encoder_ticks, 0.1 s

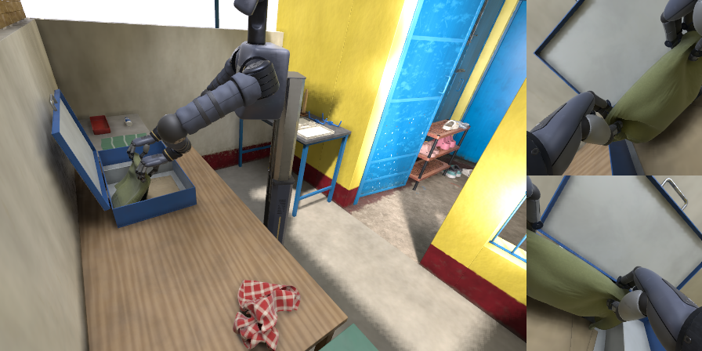R joints 34 35 -67 85 -8 -28 66, 603 -122 167, 36 14 -92, 87 30 39, 2, tips 17 43 122, 23 61 126, 3 59 125, -13 53 122, -27 55 109. L joints 65 13 -121 91 5 -88 122, 529 60 167, 36 16 -92, -91 -17 -39, 1, tips 21 -45 121, 22 -63 126, 4 -60 125, -13 -55 121, -28 -57 109. Torso joints 931. Base. Camera 252 1103 806, -21 -83 -52, -98 20 7
2439,2448,1286,3017,1963,1725,2804,2,17,43,122,23,61,126,3,59,125,-13,53,122,-27,55,109,2787,2194,671,3080,2105,1046,3439,1,21,-45,121,22,-63,126,4,-60,125,-13,-55,121,-28,-57,109,931,0,0,2048

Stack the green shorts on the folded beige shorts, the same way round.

2416,2458,1294,3028,1948,1727,2810,0,19,68,109,20,40,118,4,51,121,-13,53,122,-27,55,109,2771,2190,672,3082,2101,1040,3444,0,19,-67,110,20,-43,119,5,-52,121,-13,-56,121,-28,-57,109,931,0,0,2048
